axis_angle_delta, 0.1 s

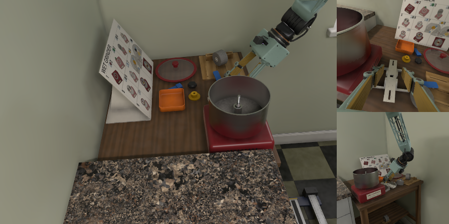R 833 398 92, -13 68 -72, 98 18 0, 68. Camera -89 592 850, 72 6 -69, -1 -100 -10

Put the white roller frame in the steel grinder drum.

position: 0.0 0.0 -1.0; rotation: -0.89 -0.45 0.10 0.1
